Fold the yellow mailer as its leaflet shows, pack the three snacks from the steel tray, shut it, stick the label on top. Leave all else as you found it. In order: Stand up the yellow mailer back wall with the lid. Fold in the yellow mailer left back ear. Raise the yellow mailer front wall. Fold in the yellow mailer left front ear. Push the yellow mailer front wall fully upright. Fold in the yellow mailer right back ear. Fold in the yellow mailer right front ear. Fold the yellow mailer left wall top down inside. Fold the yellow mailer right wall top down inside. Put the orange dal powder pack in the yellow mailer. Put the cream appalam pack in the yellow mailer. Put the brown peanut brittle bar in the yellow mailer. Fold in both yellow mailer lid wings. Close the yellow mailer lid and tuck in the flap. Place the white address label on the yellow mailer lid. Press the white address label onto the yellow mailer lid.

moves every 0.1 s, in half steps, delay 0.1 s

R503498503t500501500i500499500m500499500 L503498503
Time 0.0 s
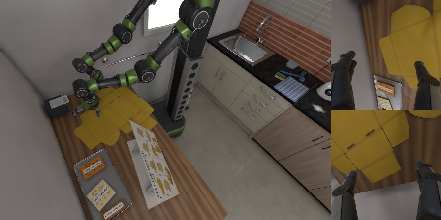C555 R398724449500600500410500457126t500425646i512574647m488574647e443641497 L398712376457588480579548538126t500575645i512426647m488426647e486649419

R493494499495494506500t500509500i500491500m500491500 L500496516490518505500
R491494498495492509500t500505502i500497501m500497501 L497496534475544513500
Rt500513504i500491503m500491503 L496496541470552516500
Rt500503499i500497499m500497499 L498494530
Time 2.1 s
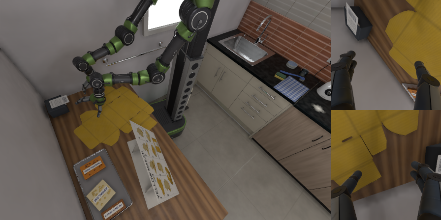C555 R387724439479595478420470448110t500436646i512563647m488563647e447646500 L398712391434574486574559467126t500575645i512426647m488426647e504664433

R470468498492428554500 L547534574445582499500
R476474500498426554500 L551540572443582498500
R482480505503426554500 L558544570442580494500
R489486509509426553500 L559544563443574492500
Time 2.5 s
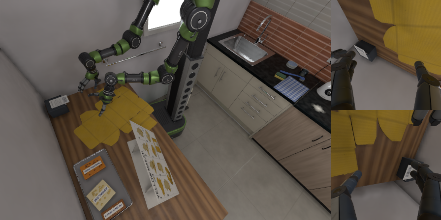C555 R381718438464584459461446425110t500436646i512563647m488563647e457656508 L405718403430571497545540420126t500575645i512426647m488426647e521671440

R498494514515428553500 L545530545459552496500
R504498520519430551500
R509506524524430551500
R510510528529432552500
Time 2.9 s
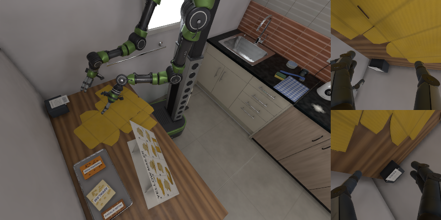C555 R379716440460575448514448415110t500436646i512563647m488563647e465663515 L413724412432573502514515402126t500575645i512426647m488426647e533673444

R515516532534434552500 L502500501500500500500
R518516534534440549500 L502500501
R516512527526458534500
hold
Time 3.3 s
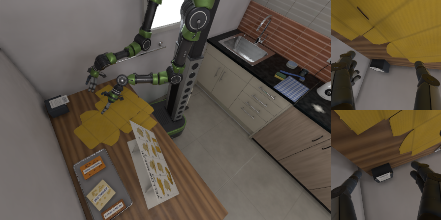C555 R381718444460573445558475423110t500436646i512563647m488563647e474668523 L413724412432573502514515402126t500575645i512426647m488426647e534673444

R503500505505494507500
hold
hold
hold
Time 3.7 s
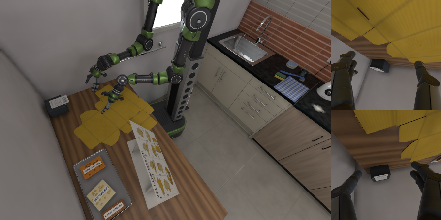C555 R382719446459574446567485428110t500436646i512563647m488563647e477669526 L413724412432573502514515402126t500575645i512426647m488426647e533673444

hold
hold
R503496503
hold
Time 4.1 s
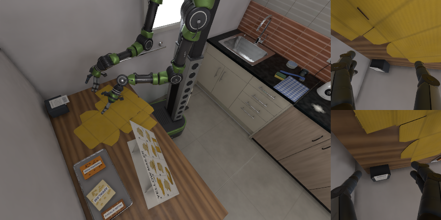C555 R382719446459573446567485428110t500436646i512563647m488563647e477669526 L413724412432573502514515402126t500575645i512426647m488426647e533673444

hold
hold
B499500501
B492504507
B479511517
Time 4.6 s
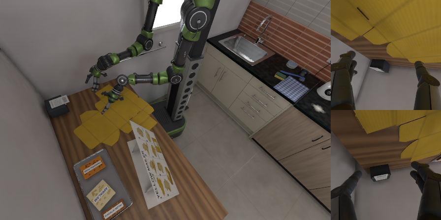C555 R382719446459574446567485428110t500436646i512563647m488563647e477669526 L413724412432573502514515402126t500575645i512426647m488426647e534673444

R507496501 B465519528
B455524537
B450526541
B451525540
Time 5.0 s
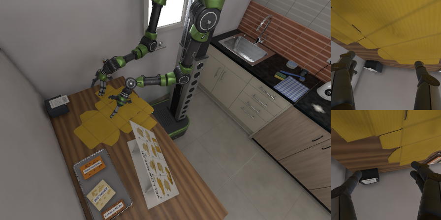C555 R400719435463574443572484433110t500436646i512563647m488563647e490670522 L433724403432574497521515403126t500575645i512426647m488426647e552673444

B459521534
R490504504499500498500 B471515524
B487507511
R487506503
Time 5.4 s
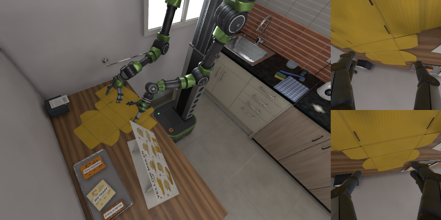C555 R429718422468573440578485440110t500436646i512563647m488563647e507669516 L465723393432573491530516406126t500575645i512426647m488426647e577673445

hold
hold
hold
hold
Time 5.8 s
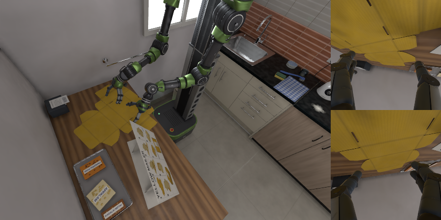C555 R427720421469573440578484440110t500436646i512563647m488563647e508669516 L463725393433574490530515406126t500575645i512426647m488426647e577673445

hold
hold
hold
hold
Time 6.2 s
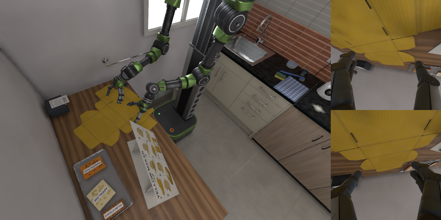C555 R429719421468573440579485440110t500436646i512563647m488563647e508670516 L465724393432573490530515406126t500575645i512426647m488426647e578673445

hold
hold
hold
R504502502 L504502502
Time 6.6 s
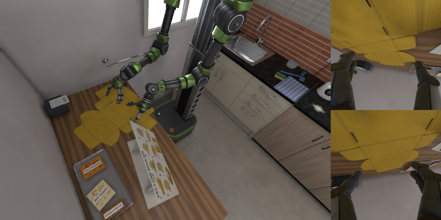C555 R428719421469573440579484440110t500436646i512563647m488563647e508670516 L464724393433573490530515406126t500575645i512426647m488426647e578673445

R501516502e497516497 L501516502e496516498
R500534500e497534497 L500534500e496534498
R498550501e497550497 L500550500e496550498
R500554500e499554498 L500554500e497554500
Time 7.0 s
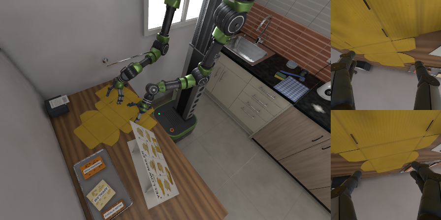C555 R428722421469573440579484440110t500436646i512563647m488563647e508672516 L465727393433573490530515406126t500575645i512426647m488426647e578675445

R501550502e499554498 L501550502e499554498
R501534502e499542498 L501534502e499542498
R503516503
hold
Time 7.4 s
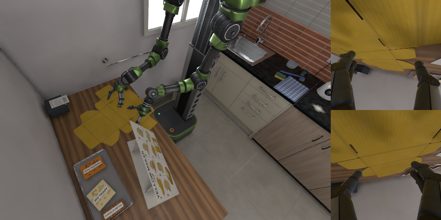C555 R428730421469573440579484440110t500436646i512563647m488563647e508681516 L465735393433573490530515406126t500575645i512426647m488426647e578684445

hold
hold
L501500502
hold
R481508508 L501508502
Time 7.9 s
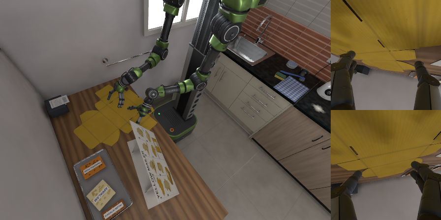C555 R428731421469573440579484440110t500436646i512563647m488563647e508682516 L465736393433573490530515406126t500575645i512426647m488426647e578685445

R438526524 L500524500
R395544538 L499532498500498500500
R370554548 L499524498
R384548544
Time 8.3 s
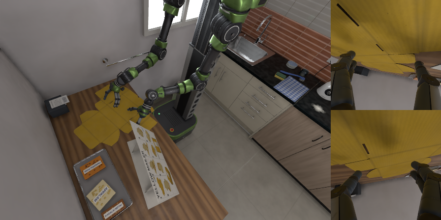C555 R417736425469573440579484440110t500436646i512563647m488563647e504681515 L465740392433573490531515406126t500575645i512426647m488426647e577685445

R427530530
hold
L504498502
hold
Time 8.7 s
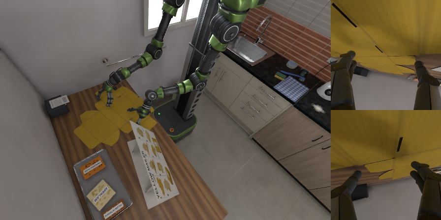C555 R404741430469573439579484440110t500436646i512563647m488563647e496678512 L464741392433573490531515406126t500575645i512426647m488426647e577685445

hold
hold
hold
R500500500 L497500500
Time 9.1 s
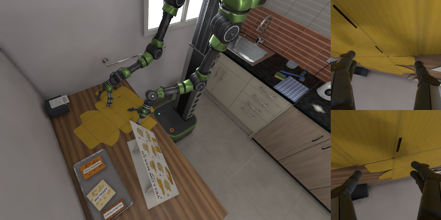C555 R405741430469573440579484440110t500436646i512563647m488563647e496678512 L464741392433573490531515406126t500575645i512426647m488426647e577685445

R500500500 L499500498
hold
hold
hold
hold
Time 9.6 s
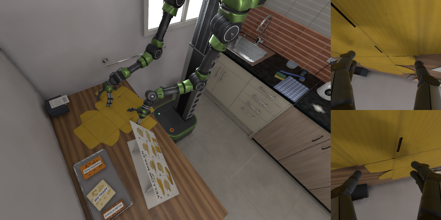C555 R404741429469573440579484440110t500436646i512563647m488563647e496678512 L464741392433573490531515406126t500575645i512426647m488426647e576685445

R502502499 L503502500
R503506497 L504506499
R505508496 L505510496
R505510496 L505510496
R503510497 L503510497
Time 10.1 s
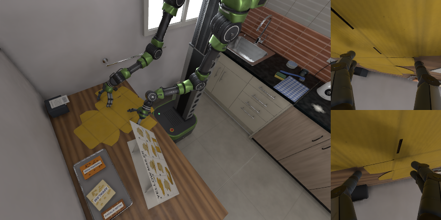C555 R405743429469573440579484440110t500436646i512563647m488563647e496677511 L464742392433573490531515406126t500575645i512426647m488426647e576685445

R502510499 L503512500
R503512500 L503512500
R501498502 L501496502
hold
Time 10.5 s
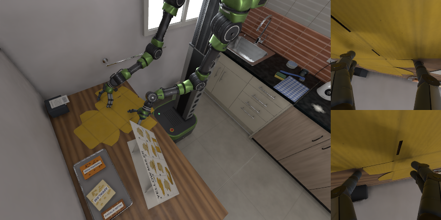C555 R405743428468573440579485440110t500436645i512563647m488563647e495677511 L465743391432573489531515406126t500575645i512426647m488426647e576685444

hold
hold
hold
hold
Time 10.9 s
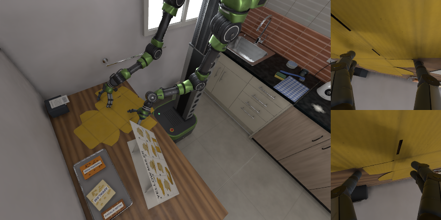C555 R405743428468573440579485440110t500436645i512563647m488563647e496677511 L464743391433573490531515406126t500575645i512426647m488426647e576685444

R517502505 L503500516
R529506510498498501500 L504504530
R533508522 L503504539
R531508539 L503502539
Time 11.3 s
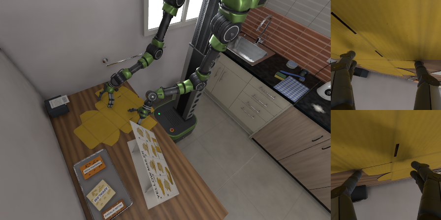C555 R407743429468573439579485441111t500435645i512563647m488563647e497678512 L465743394433573489531515406126t500576645i512426647m488426647e577685445

R533506563 L504500546
R539506587t500501501 L505500555
R551506608 L509500565t500498501
R561506620 L511500571501500502500
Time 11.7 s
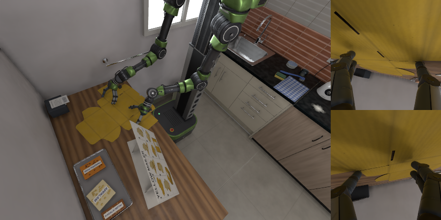C555 R412743439468572439580486441110t500436646i512563647m488563647e504682520 L465744402433573489531515406126t500577645i512426647m488426647e579685446

R571508620t500501500 L518500570t500497501
R577508612 L523500564
R579508598 L527500553t500496501
R575506581 L525500541
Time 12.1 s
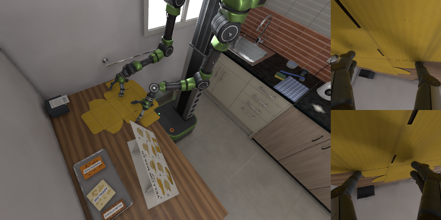C555 R424744459468572439580486441111t500435645i512563647m488563647e519686535 L469744413433573489532515406126t500576645i512426647m488426647e584686448

R562506561 L521500529t500497502
R547506542 L516500520
R529506523 L510500512
hold
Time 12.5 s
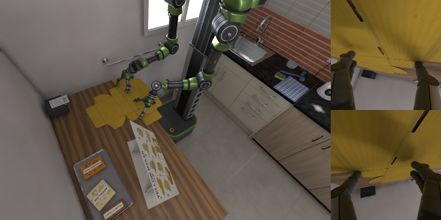C555 R433744469468572439580486441111t500435645i512563647m488563647e531685545 L472743418432573489531515406126t500575646i512426647m488426647e588686449

Rt500503501
R505506503 Lt500497501
hold
R510502502 L500500497
R527480499496500495500 L498490481506500501500
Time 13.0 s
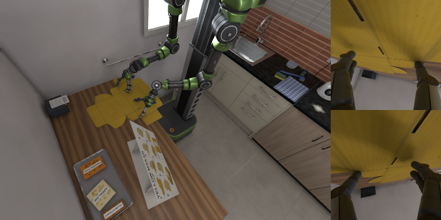C555 R434744469468572439580486441111t500435645i512563647m488563647e532685546 L472743418432573489531515406126t500575646i512426647m488426647e589686449

R553458493492498493500 L494480464511500504500
R585454488485494494500t500504501 L491470453521502507500
R611468488482492494500t500500499 L490466449529504510500t500501499
R626484488479492493500t500499499 L490464452534506511500t500502499
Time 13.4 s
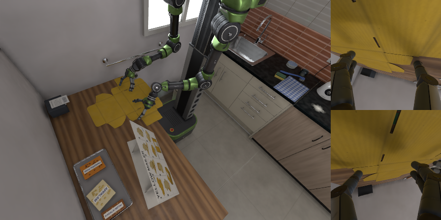C555 R443738468471570435580481443108t500438646i512563647m488563647e536684550 L471741413431572495530522407126t500573647i512426647m488426647e588686449

R629488488479492493500t500498499 L490464452536506512500
R629490488478490495500 L489466455534504511500
R629492489479490496500t500499500 L489470455534504511500
R631494490479490496500 L488472456534504511500
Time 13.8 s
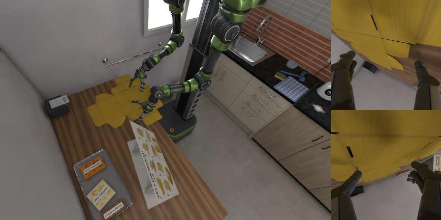C555 R465736466476563426582472450109t500436645i512563647m488563647e543680564 L469735405426567512525543413126t500575646i512426647m488426647e585686448

R623496491481492495500 L486476457536506512500
R587514494486494496500 L483480463534506514500
R546536496 L478486469535506515500
R516548500 L470494478532506518500
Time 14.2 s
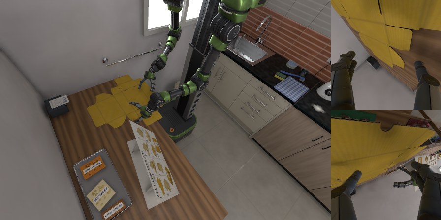C555 R484736464480556420583466456110t500436645i512563647m488563647e539675579 L466731399422557527519562424126t500575646i512426647m488426647e579685444

R504544499499498498500 L464500488532508521500
R503528500 L466502512530514525500
L471498531532520531500
R501504502 L477494544533526535500
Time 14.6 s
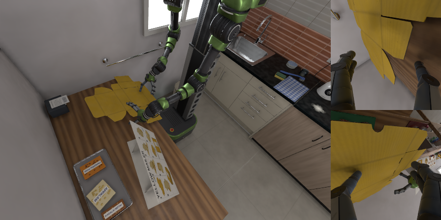C555 R485743464481555419583465457110t500436645i512563647m488563647e537676578 L460730398418540542505577436126t500575646i512426647m488426647e573684438

L478494546534530539500
L479494545537532542500
L480496539537530542500
L487496526527522530500
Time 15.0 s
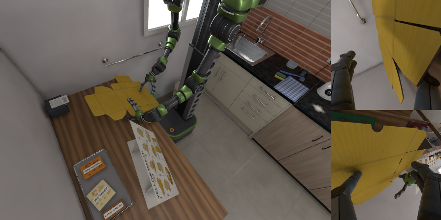C555 R485743464481555419583465457110t500436645i512563647m488563647e537676578 L456729406422511561477586455126t500575646i512426647m488426647e568682433

hold
hold
hold
hold
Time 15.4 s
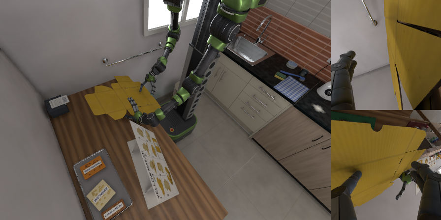C555 R485743464481556419583465457110t500436645i512563647m488563647e537676578 L454728409426497567465587465126t500575646i512426647m488426647e563680428

hold
hold
R491474492
R478452482
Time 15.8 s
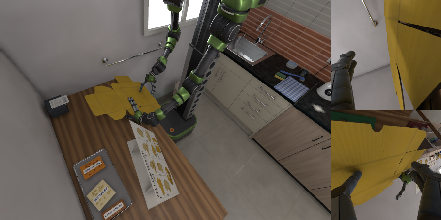C555 R485743464481556419583465457109t500436645i512563647m488563647e537676578 L454728409426498567465587465126t500575646i512426647m488426647e563680428

R458444467
R445458457
R434470450
R433484449
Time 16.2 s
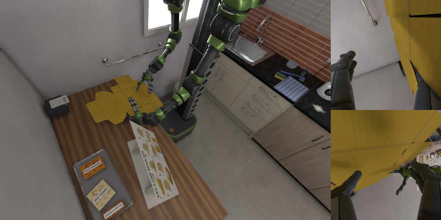C555 R477735458482556419583465457110t500436645i512563647m488563647e539678573 L454728409426498567465587465126t500575645i512426647m488426647e563680428

R452522462
R471560477 L504494502500500503500
R489562493 L520472509494508512500
L537448517490520523500
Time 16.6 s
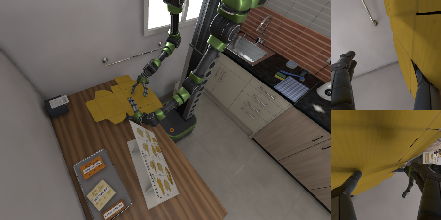C555 R469739452481555419583465457109t500437645i512563647m488563647e537682563 L455728409426497567465587465126t500576645i512426647m488426647e563680428

L552430520491534520500
Rt500496500 L558428520496546511500
Rt500495500 L559432522504550499500t500496502
Rt500494500 L560440526511548491500
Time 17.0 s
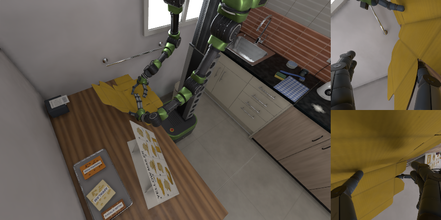C555 R469740452479555419584468457106t500440646i512563647m488563647e537682562 L464717412441494581450581470126t500578644i512426647m488426647e566681429

Rt500493499 L560454534517542483500t500495502
Rt500492499 L560466539519536479500t500494502
Rt500491498 L558486543521530475500t500494503
Rt500491498 L556506547523524474500
